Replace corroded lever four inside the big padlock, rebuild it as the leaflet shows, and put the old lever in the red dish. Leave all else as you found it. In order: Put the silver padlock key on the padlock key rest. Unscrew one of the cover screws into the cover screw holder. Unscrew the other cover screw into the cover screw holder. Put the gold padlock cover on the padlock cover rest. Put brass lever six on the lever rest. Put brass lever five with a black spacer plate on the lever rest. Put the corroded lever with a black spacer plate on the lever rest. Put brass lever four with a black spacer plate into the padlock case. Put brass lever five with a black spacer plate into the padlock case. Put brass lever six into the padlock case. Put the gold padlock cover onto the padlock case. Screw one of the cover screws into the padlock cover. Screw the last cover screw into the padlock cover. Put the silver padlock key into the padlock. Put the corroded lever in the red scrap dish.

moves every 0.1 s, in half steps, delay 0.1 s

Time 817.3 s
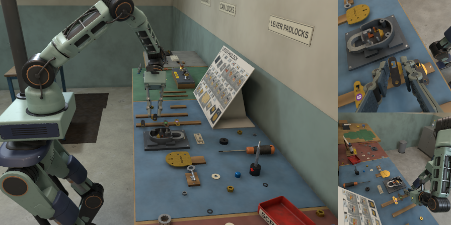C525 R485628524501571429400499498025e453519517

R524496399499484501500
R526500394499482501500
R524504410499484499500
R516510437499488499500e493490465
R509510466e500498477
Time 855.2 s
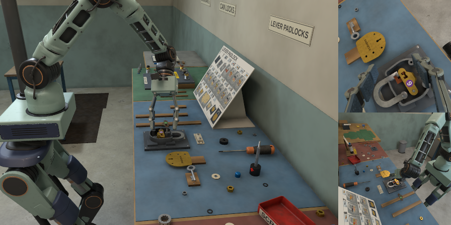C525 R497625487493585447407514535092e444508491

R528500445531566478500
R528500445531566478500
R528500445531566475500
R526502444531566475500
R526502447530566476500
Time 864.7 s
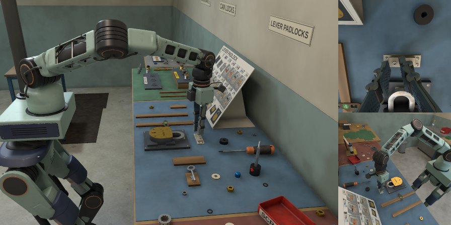C525 R530637505499600500539500408020e460542460

R500506500
hold
R500500500
hold
hold
hold
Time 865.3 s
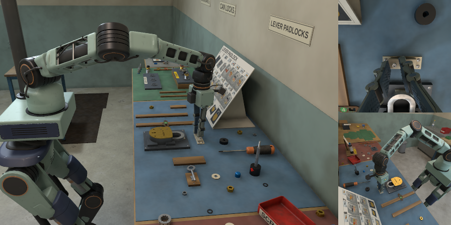C525 R530638505499600500539500408020e460542460

R500500500500500500487
hold
hold
hold
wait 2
R500494500
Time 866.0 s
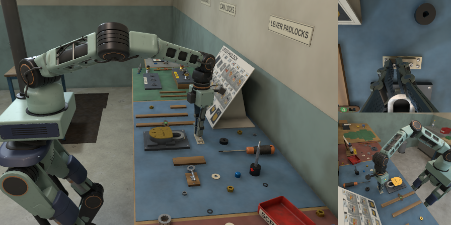C525 R530638505499600500539500408008e460542460

R500486500
R500470500
R500452500
R489446503
R473448504
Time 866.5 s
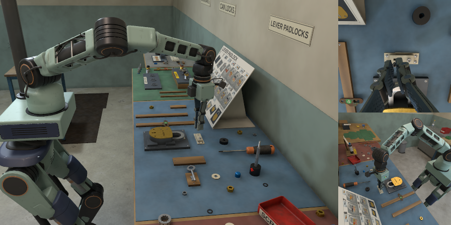C525 R529629506499600500539500408008e457537460

R449462508
R425482512e459460475
R411496509e452462471
R407502501e448460472
R405502494e445462472
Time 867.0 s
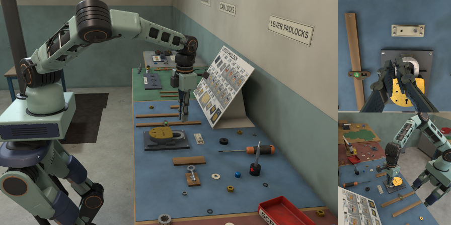C525 R509624507500600500539500408008e445525454

R405500486e441462471
R413502479e441468474
R424504476e447474477
R444512482
R468526490
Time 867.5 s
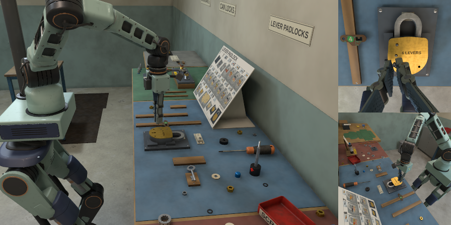C525 R487625503500600500539500408008e430516447

R487526496
R497512500
R500502500
hold
hold
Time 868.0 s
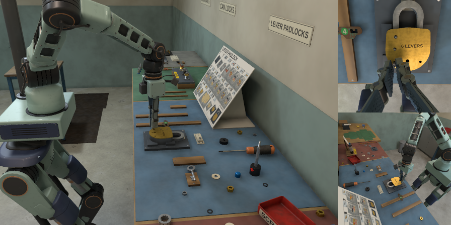C525 R485628502499600500539500408008e431517447

R500502500
R500504500501500499500
R500506500
R500508500
R500508500
R500508500
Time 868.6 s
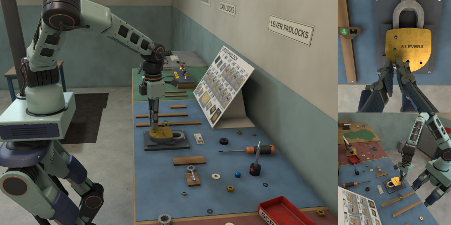C525 R485630502500600501539501408008e431518447

hold
hold
R500502500
R500504500500502500500
R500504500500516500500
R500504500500536500500
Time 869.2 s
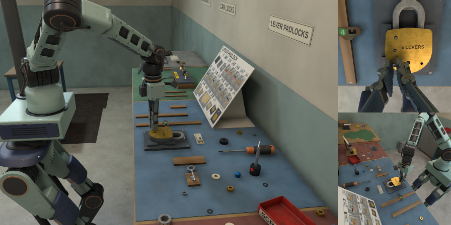C525 R485630502500600501535501406008e431517447

R500504500500566500500
R500504500500592500500
R500504500500602500500e497470537
R500502500500604500500
R500502500501604501500
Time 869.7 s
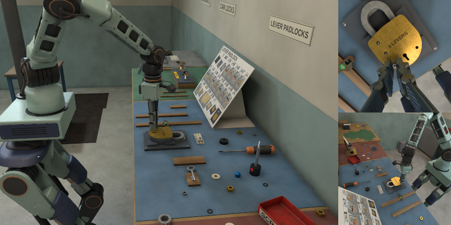C525 R485631502500600501455501410008e430510456

R500502500501604501500
R501502501499604501500
R501502501499602501500
R501502501500602500500
R501502501500604500500e495482538
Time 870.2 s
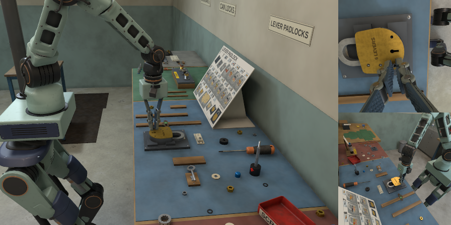C525 R485631502500600501401500488008e428502468

R501502501500602500500
R501502501500602500500
R501502501500602500500
R501502501500602500500
R501502501500604500500
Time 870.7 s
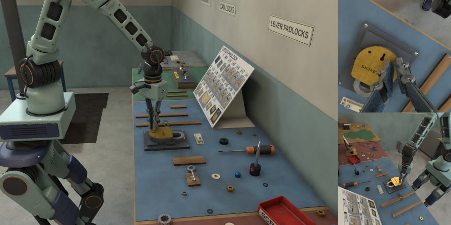C525 R485631502500600501435499576008e427498479

R501502501500604500500e498494527
R501500501500602500500
R501500501501602501500
R501500501501604501500
R501500501500604500500
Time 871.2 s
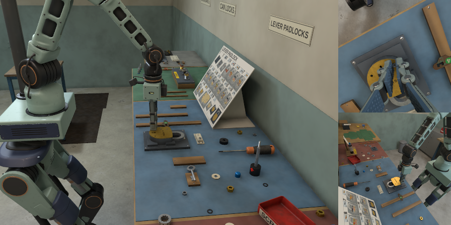C525 R485631502499600501527499596008e427497486

R500500500500602500500
R500500500500602500500
R500500500500604500500
R500500500500604500500
R500500500500602500500e501498516
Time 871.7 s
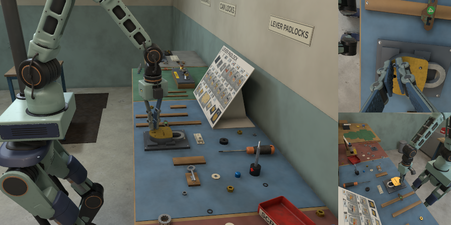C525 R485631502500600501595500530008e426496494

R500500500500602500500
R500500500501604501500
R500500500501604501500
R500500500500604500500
R500500500499602501500
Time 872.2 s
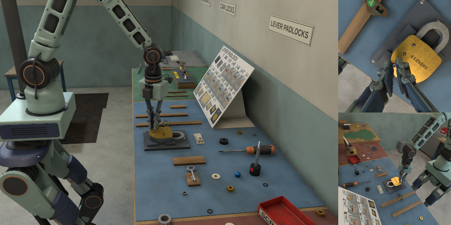C525 R485631502500600501571501430008e426495499

R500500500499602501500
R499500501500598500500
R499500501500576500500
R499500501500548500500e500502523
R499500501500524500500
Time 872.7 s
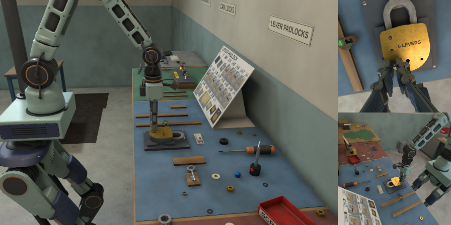C525 R485631502500600500512500401008e426495506

hold
hold
R500500500500500500509
hold
hold
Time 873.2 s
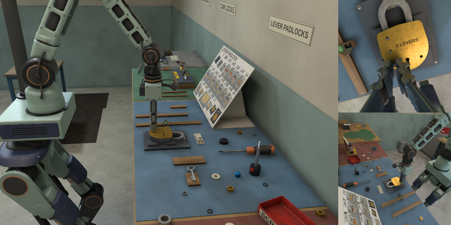C525 R485631502500600500508500400015e426495506

hold
R500500500500496500500
R500500500500482500500e500502508
R500498500500464500500
R500498500500436500500
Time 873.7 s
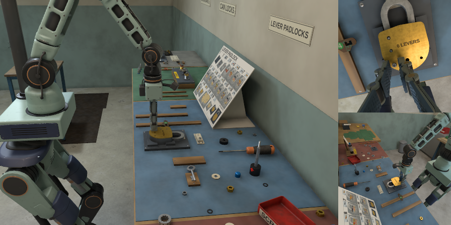C525 R485631503500600501523501403017e426496507

R500500497500410500500
R500500500500398500500
R501500501499398499500
R500500500499396499500
R499500499500396500500
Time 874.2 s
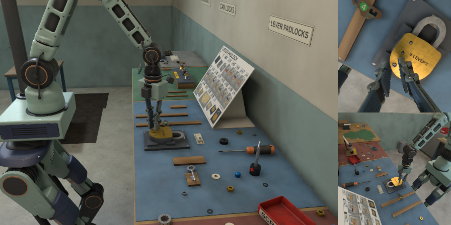C525 R485631502500600500591500459017e426495502

R500500500500396500500
R501500499500398500500
R500500500500398500500
R500500500500398500500
R500500500500398500500
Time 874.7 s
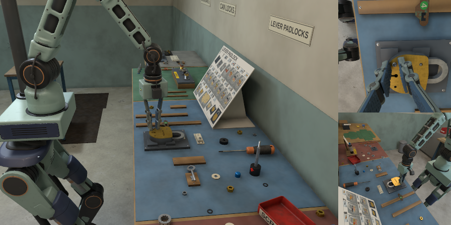C525 R485631502500600500584500554017e426495496

R500500500500396500500
R500500500500396500500
R500500500500398500500e502504470
R500500500500398500500
R500500500500396500500
